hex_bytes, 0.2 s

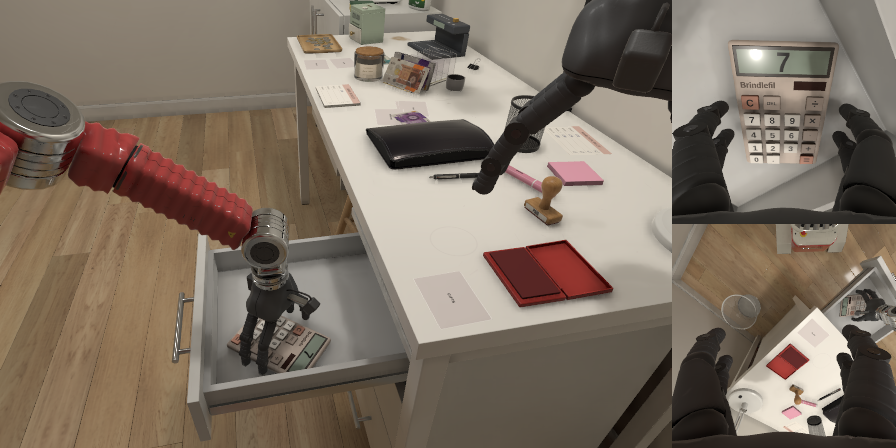R 196 189 286, 0 100 0, -83 0 55, 126, tips 18 -74 147, 18 74 147, -18 74 147, -18 -74 147. L -103 670 536, 0 100 0, -49 0 -87, 124, tips 18 70 147, 18 -70 147, -18 -70 146, -18 70 147. Camera 1191, 1 60 80, 100 -1 0

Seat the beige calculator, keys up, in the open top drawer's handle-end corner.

80080080080080080000080080080080080080080080080080080080080B7FA8758008008000E68007D47FF80082C7FF80083C8008007D87FF
